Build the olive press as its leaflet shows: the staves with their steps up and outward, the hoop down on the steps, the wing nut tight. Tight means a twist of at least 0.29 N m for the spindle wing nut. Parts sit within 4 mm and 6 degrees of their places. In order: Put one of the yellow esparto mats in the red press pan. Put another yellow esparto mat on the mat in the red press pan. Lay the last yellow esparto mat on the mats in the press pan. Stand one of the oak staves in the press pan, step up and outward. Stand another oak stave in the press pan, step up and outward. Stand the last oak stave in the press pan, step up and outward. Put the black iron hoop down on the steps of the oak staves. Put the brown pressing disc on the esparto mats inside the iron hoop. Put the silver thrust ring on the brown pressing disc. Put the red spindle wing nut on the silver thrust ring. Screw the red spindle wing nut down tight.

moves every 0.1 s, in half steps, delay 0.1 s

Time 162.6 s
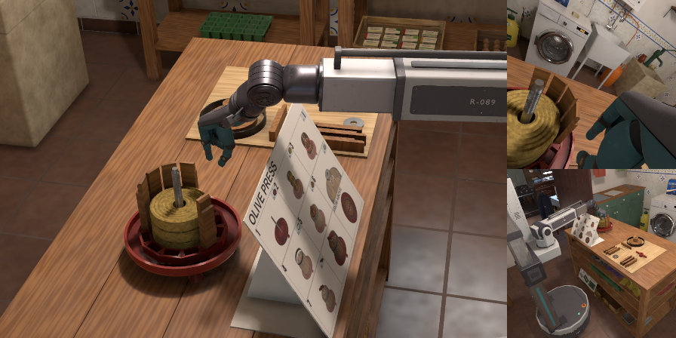C535 R473737603492599493422498563004t515531622i515564622m507536587r491532578l482532570e526690589

R519524635496484502500
R523524633496486502500
R529524632498486501500
R535524631498484501500
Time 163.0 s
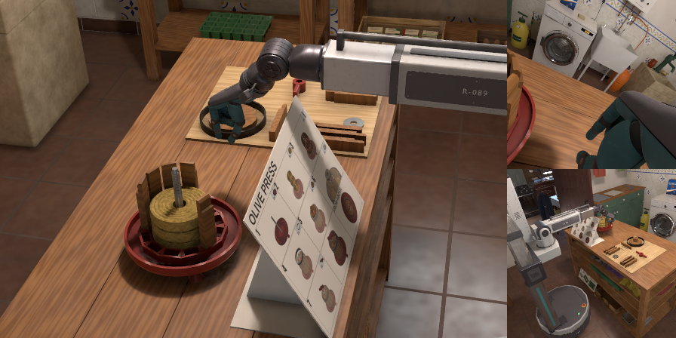C535 R478743631492599490415499553004t515531622i515564622m507536587r491532578l482532570e531694617

R542526627498484501500
R552526624498484501500
R557524622498484501500
R559524621498486501500
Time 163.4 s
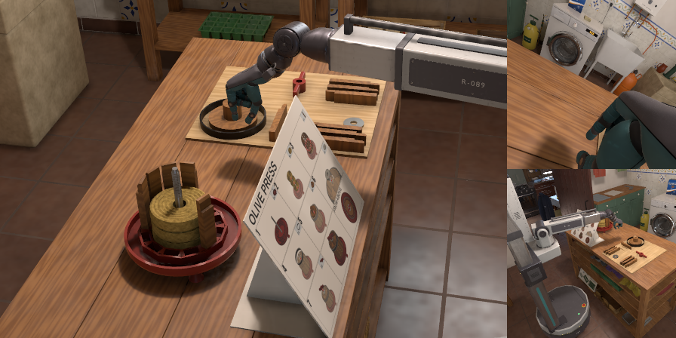C535 R489748658493599487409499542004t515531622i515564622m507536587r491532578l482532570e540699643

R559526621497486499500
R559524621497484499500
R558526619497484499500
R557528617497486499500
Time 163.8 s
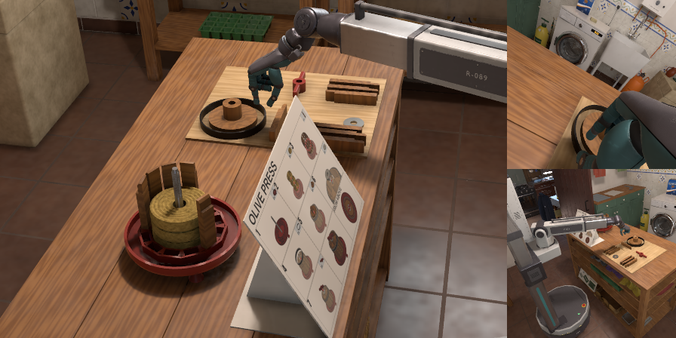C535 R501753683494599484405500531004t515531622i515564622m507536587r491532578l482532570e550704669

R554534607499490498500
R543540588500494500500
R529542562
R515540533
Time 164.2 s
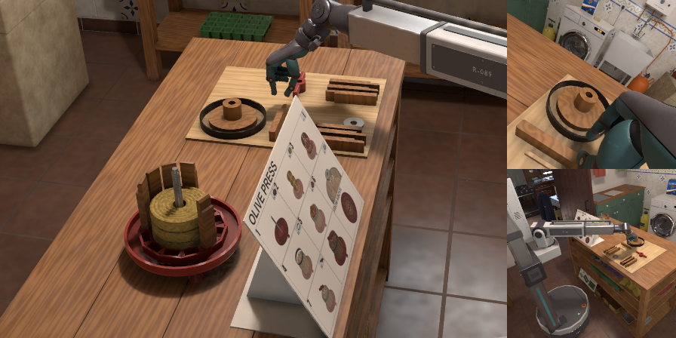C535 R511761702495598483404500526004t515531622i515564622m507536587r491532578l482532570e557711688

R507528512
hold
hold
R497500499
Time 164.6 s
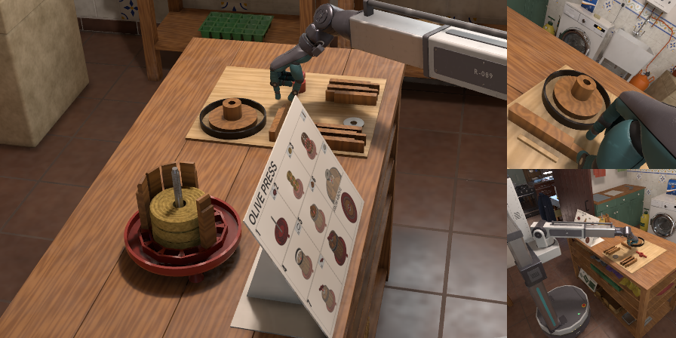C535 R512765704495598483404500526004t515531622i515564622m507536587r491532578l482532570e558714689

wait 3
R499500498
R498500496
hold
hold
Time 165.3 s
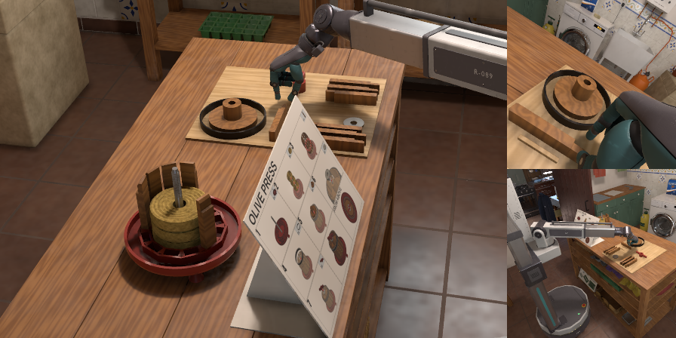C535 R512765703495598483404500527004t515531622i515564622m507536587r491532578l482532570e558714688

hold
R499514498
R497528495
R496536493
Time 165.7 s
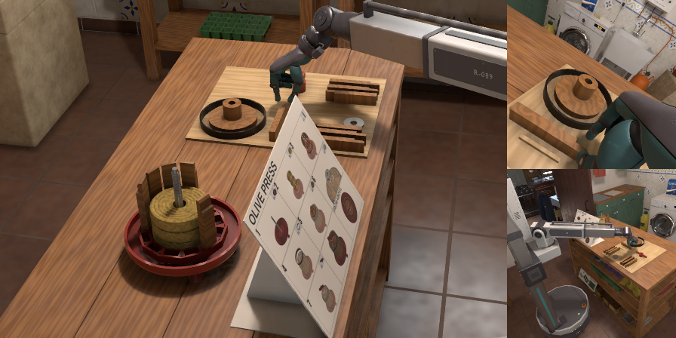C535 R512768703495598483404500527004t515531622i515564622m507536587r491532578l482532570e558716688

R496536493t500502500i500498500
R499534494t500505500i501495499
R498526496
R498514496t500504500
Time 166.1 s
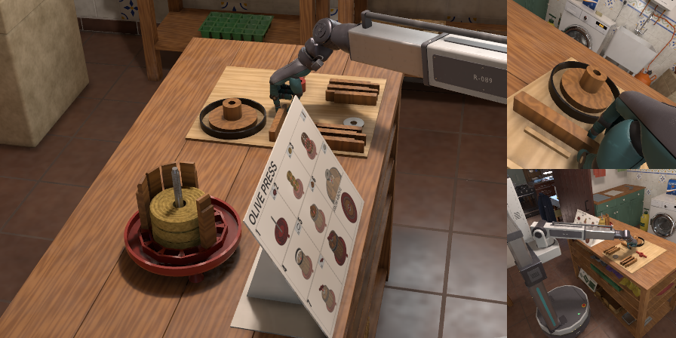C535 R511775702495598483404500527000t515535622i516560622m507536587r491532578l482532570e557722687

R499506498i500501500
Ri500498500
Rt500503499i499504501m500500499r500499498
Rt500504498m500499496r500499496l501499497
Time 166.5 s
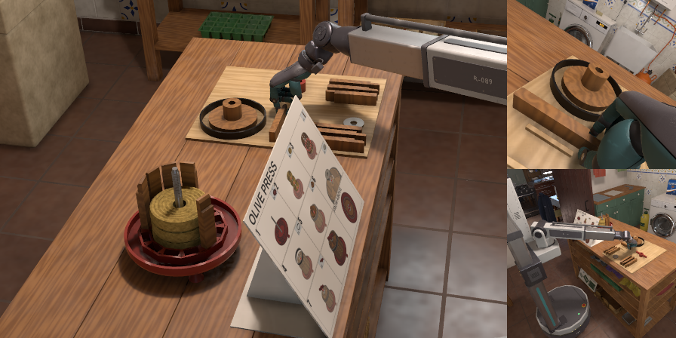C535 R511775701495598483404500527000t515537622i516561622m507536587r491531578l482532570e557723687

Rt500507498i500499500m500498496l501499496
Rm500498496r500499496
Rm500498496r500499496l501500497
Rr500499496
Rt500505499m500499496r500499496
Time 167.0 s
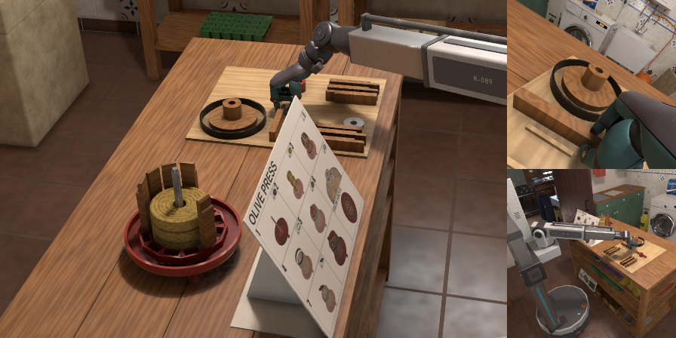C535 R511775701495598483404500527000t515540621i516562622m507534581r492530573l483531564e557723687

Rr500500497l501500499
R498494496
R496484493
R495472487502500499500
R493460483504500498500t500505498i500496499m500499498r500500498
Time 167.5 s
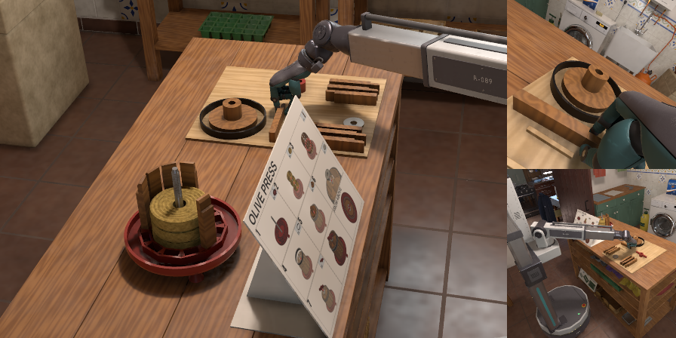C535 R511773700495598483404500527000t515540622i516562622m506534580r492530571l483531563e557720685

R490440473513500495500
R488424466524500494500
R489416458528500494500t501506498i501495499m500499498r500500498l501500500
R489416458529500491500t501507498m500499497r500500497l501500499
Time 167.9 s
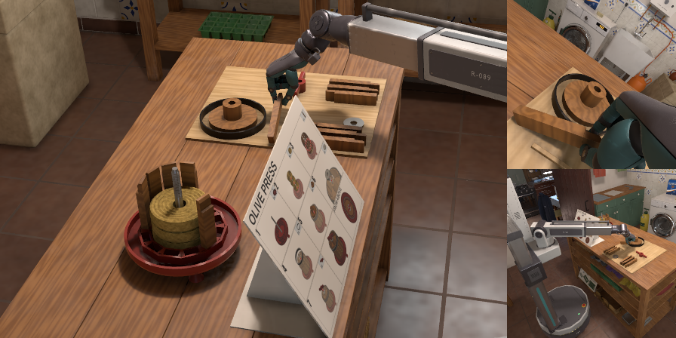C535 R509760695499600496404500527000t515541621i516562622m506534579r492530571l483531563e555706673

R488422461529500491500i501494499m500499496r500500496
R486430466526498493500i501493499m500499496l501500498
R491446475516498496500m500499496r500500496
R494464485507500496500t501507497l501500499
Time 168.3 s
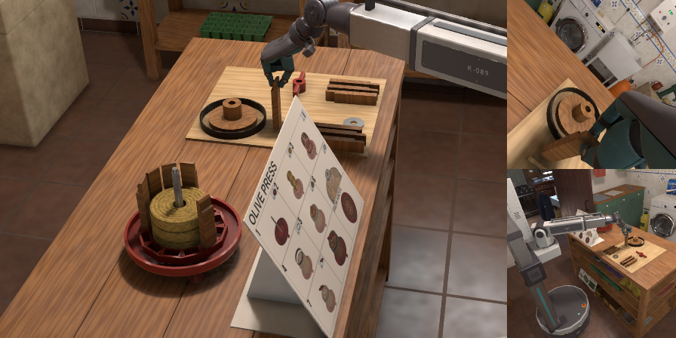C535 R507743688504599515404500526000t516541622i516562622m506533575r492530568l483531561e552694659

R496484493
R497494499500500500500
hold
hold
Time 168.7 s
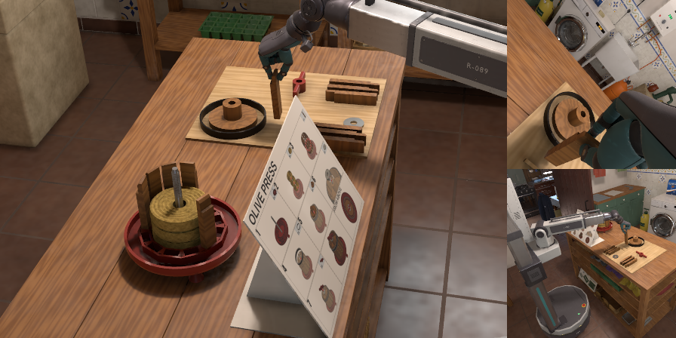C535 R507740686505598517404500527000t516541622i516561622m506533574r492529567l483531559e552692658

R495482496t501509497m501500499r499500497l500500499
R492462489t501510496i501492498m501500498
R478446469500498500500m500500497r499500497l500500499
R461440446500496500500l501500499
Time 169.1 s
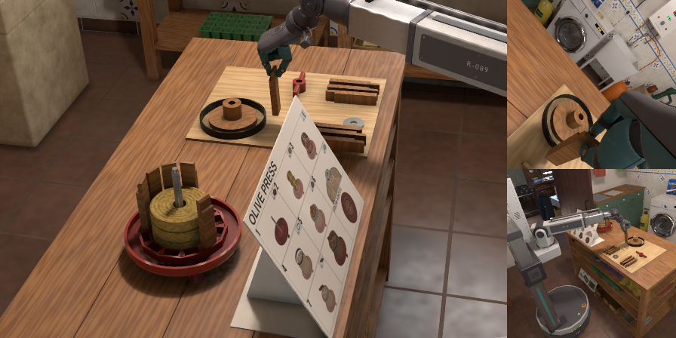C535 R506735684505598517404500526000t516541621i516562622m507533572r492529565l483531558e550686655

R445444420500492500500r500500498
R433452402498488501500
R428458393498486501500
R428460393498486501500
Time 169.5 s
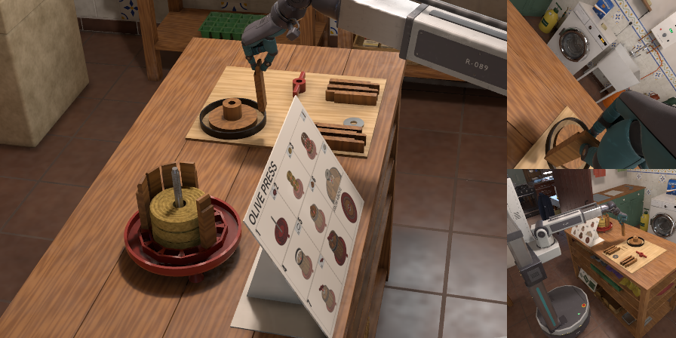C535 R494723666503599517402500520000t516542621i516562622m507533571r492529564l483531557e540677641

R428462393496486500500
R428462393496484500500
R426462393498484501500
R426462393498486501500
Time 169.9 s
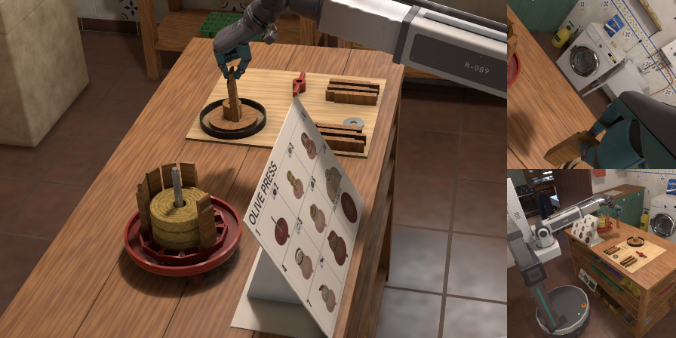C535 R479715643502599516400500509000t516542621i516562622m507533571r492529564l483531557e527669625

R426464394496486502500
R428462393496484502500
R428462393496484502500
R428462393498486501500
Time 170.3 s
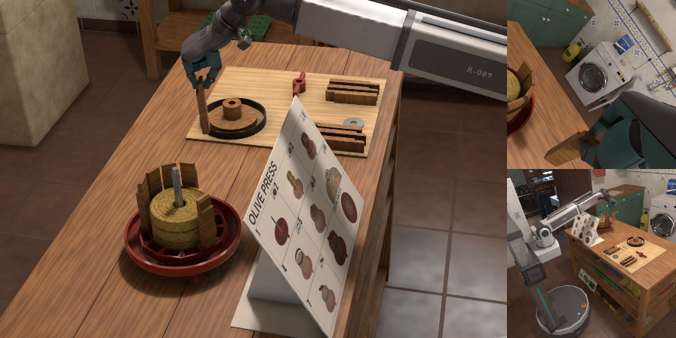C535 R464707620500599515400500498000t516542621i516562622m507533571r492529564l483531557e513662609

R427462396498486501500
R429462395496486502500
R429464395496484502500
R429468395498484501500
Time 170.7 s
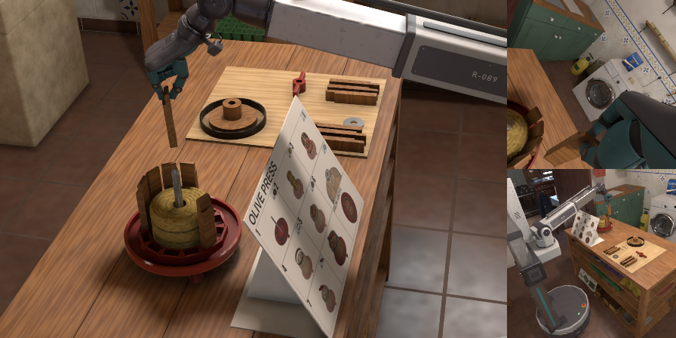C535 R448699597498599514401499488000t516542621i516562622m507533571r492529564l483531557e499655592

R427492396498486501500
R434524404496486502500
R455572434496486502500
R476608465496488502500
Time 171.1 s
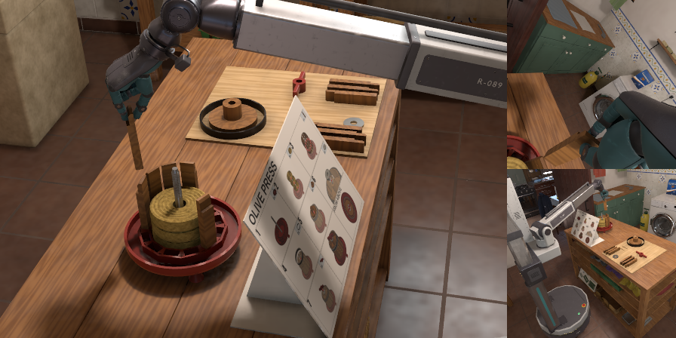C535 R434700575496599512403499477000t516542621i516562622m507533571r492529564l483531557e486659578

R491620491
R498612501498496501500
R502588504
R502564504
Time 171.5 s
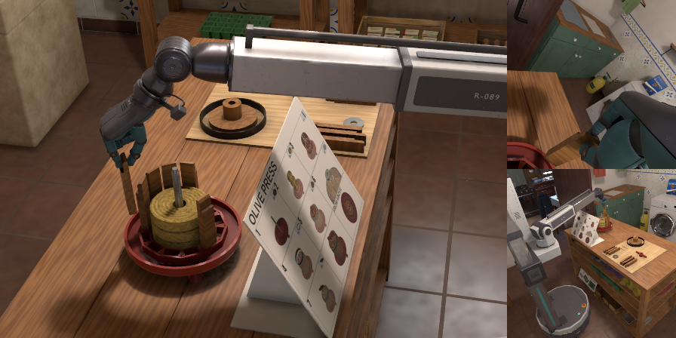C535 R432724572496599511404499473000t516542621i516562622m507533571r492529564l483531557e485679578

R502544504
R502530504
R502516504
hold
